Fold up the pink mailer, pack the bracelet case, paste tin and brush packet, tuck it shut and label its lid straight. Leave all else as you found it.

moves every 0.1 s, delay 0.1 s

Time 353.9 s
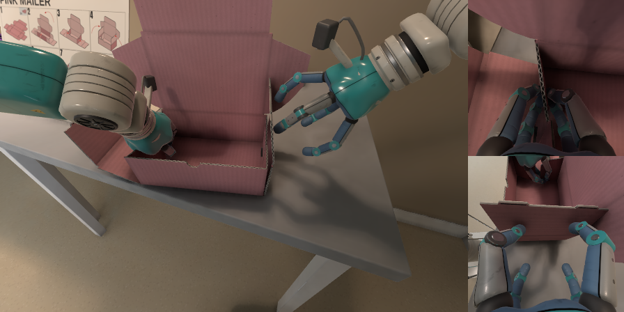C544 R526547320440576524567532567085t500451623i551500623m500549623r452500623e610462285 L460570333501583556571460558000t500506623i510500623m500493622r492500623e393502285 E502544

Ri498500500 Lm498520486
Lt499485490m498520486
R500500501 Lt499485490m498520486
Rt500499500 Lt499485490m498520486
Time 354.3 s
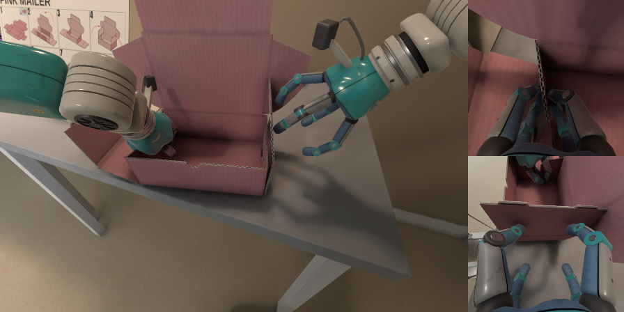C544 R526547320440576524567532567085t500450623i549500623m500549623r452500623e610462285 L460570333501583556571460558000t500506623i510500623m500493622r492500623e393502285 E502544

Lt499485490i481500488m498520486
Lt499485490m498520486
Lt499485490m498520486
R498499501t500501500 Lt499485490m498520486
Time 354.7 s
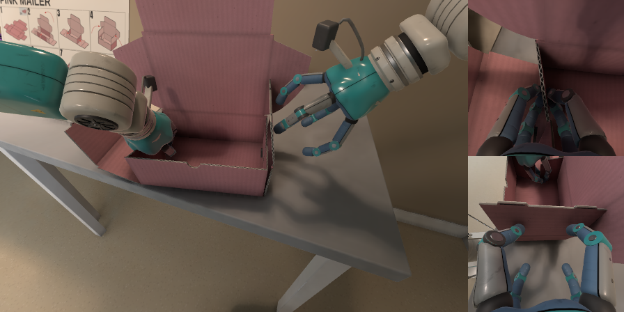C544 R526547320440576524567532567085t500450623i549500623m500549623r452500623e610462285 L460570333501583556571460558000t500506623i510500623m500493622r492500623e394502285 E502544

R494500502e494498504 Lt499485490m498520486
R490500503500500501500e490502506 Lt499485490i481500489m498520486
R487500504e491505506 Lt499485490m498520486
R488501504500500501500e493508504 Lt499485490m498520486
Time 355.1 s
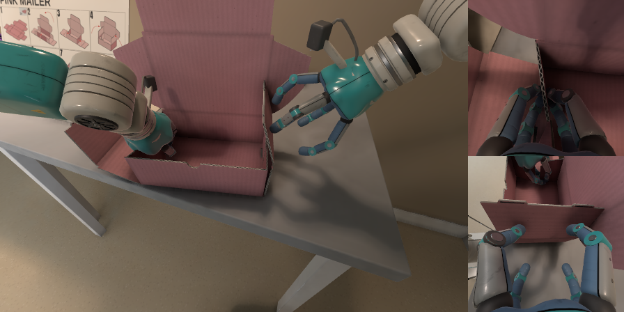C544 R523547321439576524567532567084t500451623i549500623m500549623r452500623e607462287 L460569333501583556571460558000t500506623i510500623m500493622r492500623e394502285 E502544

R488501503 Lt500486491i478500486m500519487
R489503501
R489504501
R490506501
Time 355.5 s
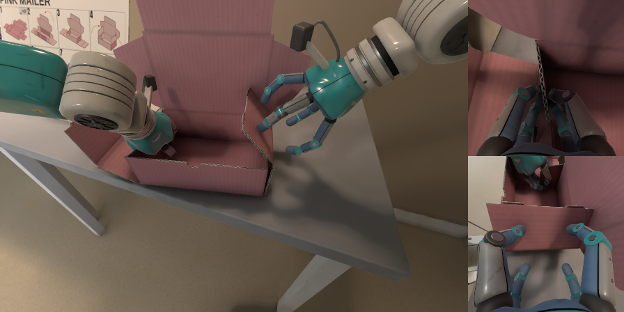C544 R518548322439575524567533567084t500452623i549500623m500549623r452500623e605466288 L460569333501583556571460558000t500506623i510500623m500493622r492500623e393502285 E502544

R494504501
hold
Rt500499501
hold
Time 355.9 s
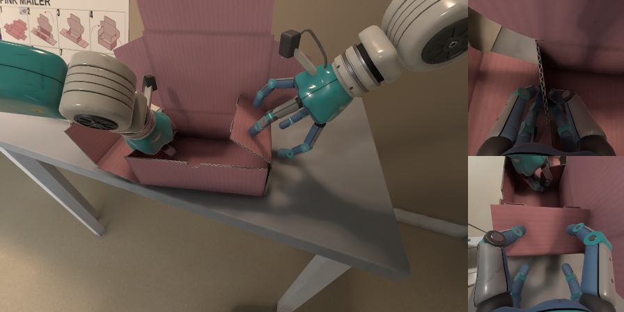C544 R516550322439575524567533567084t500452623i549500623m500549623r452500623e604468289 L460569333501583556571460558000t500506623i510500623m500493622r492500623e393502285 E502544

R499500500
R496506500t500499500
R493512499500501499500i499500500m500499500r501500500
R492513498501501497500t500500499r501500500
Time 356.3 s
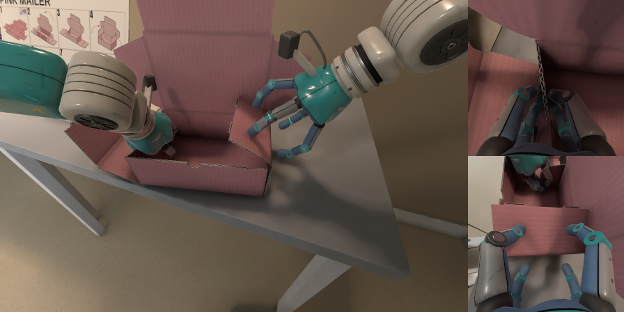C544 R515552322439575524567533567084t500451624i549500623m500549623r452500623e603471289 L460569333501583556571460558000t500506623i510500623m500493622r492500623e393502285 E502544

R492509498501501496500t500503500i497500500m500497500r502500500
R493506498501501493500t500506500i491500500m500491500r509500500
R494504498501502490500t500513498i480500497m500481497r520500497
R495503498502502489500t500522495i469500492m500470492r531500492
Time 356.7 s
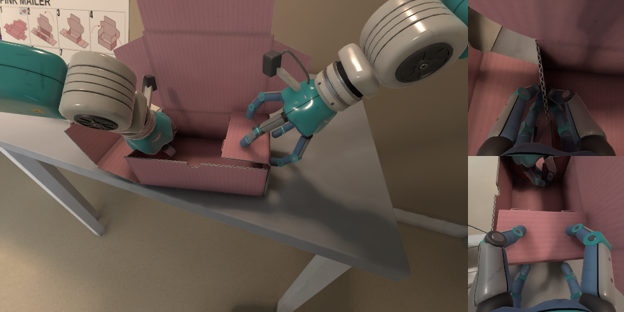C544 R512556321445580526570527566076t500454623i544500623m500544623r456500623e599475290 L460569333501583556571460558000t500506623i510500623m500493622r492500623e393502285 E502544

R496504498502502489500t500520496i475500493m500475493
R495505498502502490500t500508499i493500499m500490498r517500497
R494505498502502490500t500498501i505500503m500500501r506500499
R494506497501502489500t500494502i508500503m500504502r501500501
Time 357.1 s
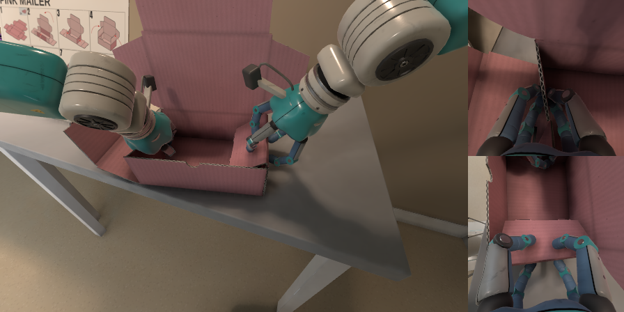C544 R513558320460587530576513564042t500471620i522500619m500526620r470500620e593475293 L460569333501583556571460558000t500506623i510500623m500493622r492500623e393502285 E502544

R495508496501502489500i509500503m500507502r497500502
R496508495502502488500t500497502i509500503m500508503r495500503e475499507
R498507495503502487500i502500502m500502502r498500502
R499506496504503486500t500506499i490500498m500490498r509500498
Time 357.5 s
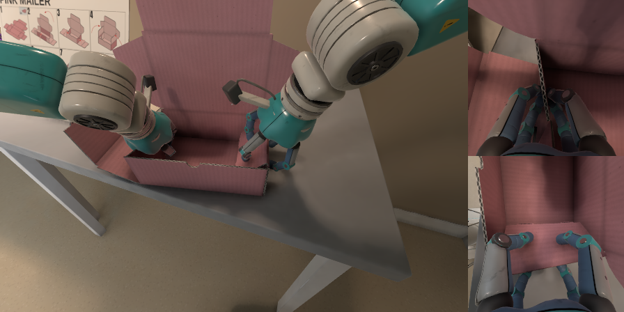C544 R512561318477592533579497562055t500465623i532500623m500533623r467500622e583474296 L460570333501583556570460558000t500506623i510500623m500493622r492500623e393502285 E502544

R500505496504503486500t500515496i477500492m500477492r521500493
R501504497503503488500t500523491i468500484m500468484r531500485
R501503498502502490500t500522490i473500484m500472484r528500485
R499502498501501492500t500512495i480500488m500478488r521500489 L500507498
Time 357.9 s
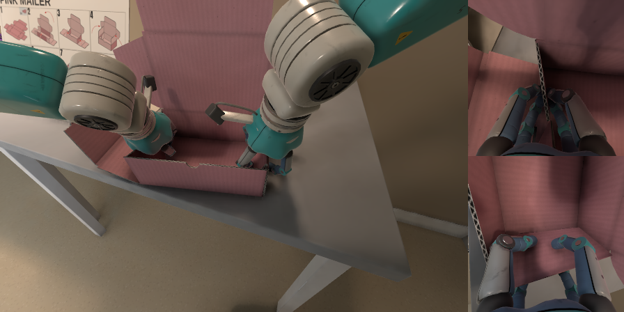C544 R513563317497592538579479558024t500481618i516500618m500518618r482500618e574474297 L460570333501583556571460558000t500506623i510500623m500493622r492500623e393502285 E502544

R500501499500501493500t500506498r518500491
R502501499499501495500m500481489
R503501499499500497500
R503501499t500506497 L500507498500500499500
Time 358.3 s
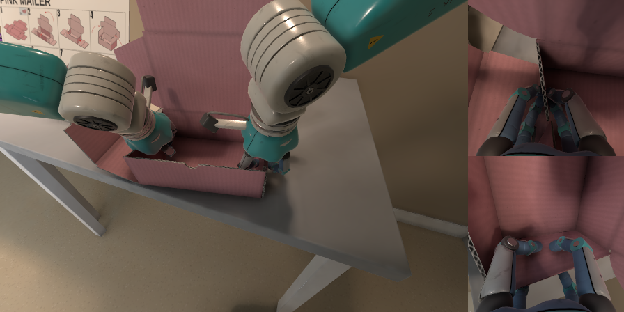C544 R513564317506592538578472556018t500483617i516500618m500515618r486500617e570474297 L460570333501583556571459558000t500506623i510500623m500493622r492500623e393502285 E502544

R503501499m500484490
hold
Rr513500492
hold
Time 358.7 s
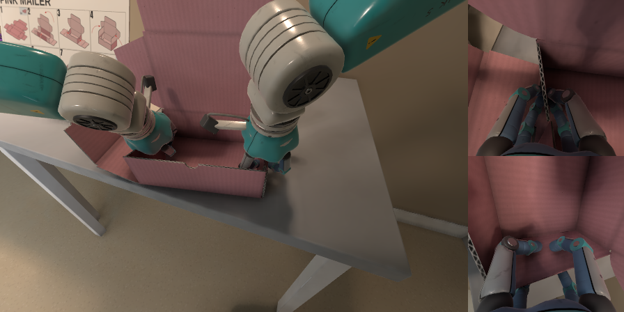C544 R514564317506592539577471557018t500483617i516500618m500514617r487500617e570474297 L460570333501583556570459558000t500506623i509500623m500493622r492500623e393502285 E502544

hold
hold
L500504498t500479485i470500477m500527478r530500476
L500501498t500482488i474500481m500524482r526500481
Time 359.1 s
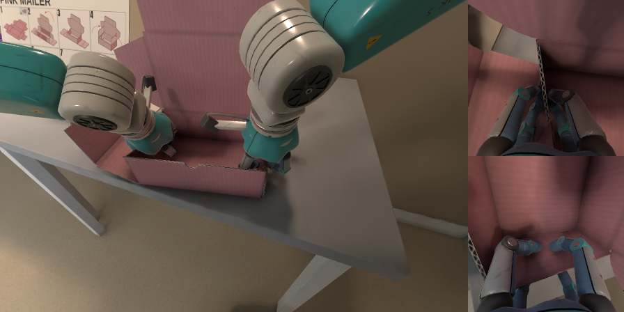C544 R514564317506592539577471557018t500483617i516500618m500514617r487500617e570474297 L460570333501583556570459558000t500506623i509500623m500493622r492500623e393502285 E502544

Lt500494497i490500495m500509495r510500495
Lt500501500i501500500m500499500r499500500
Lt500502500i503500500m500498500r498500500
Lt500504500i504500500m500497500r497500500
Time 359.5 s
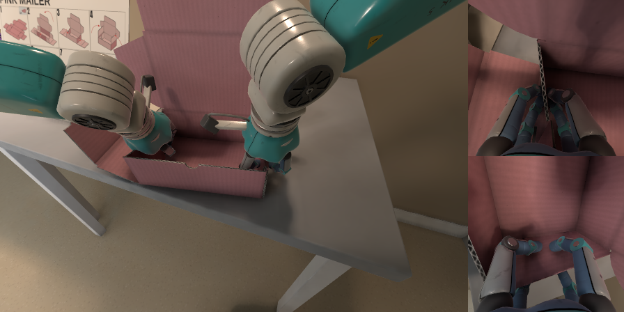C544 R514564317506592538577471557017t500483617i516500618m500513617r487500617e570474297 L460569332502583556570459558002t500508623i511500624m500492622r491500624e393502285 E502544

Lt500504500i504500500m500496500r496500500
Lt500510499i509500499m500490500r491500499
Lt500508499i509500499m500489500r490500499
Lt500505500i505500500m500494501r490500500
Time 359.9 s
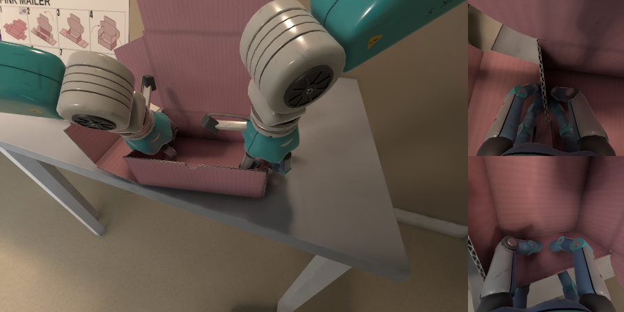C544 R514564317506592538577471557017t500483617i516500618m500513617r487500617e570473297 L460569332502583556570459558015t500515623i516500623m500486622r487500622e393502285 E502544

Li500500501
L500499498r494500502
L500493497500500500500i498500500m500497502r494500502
L500484496499500500500
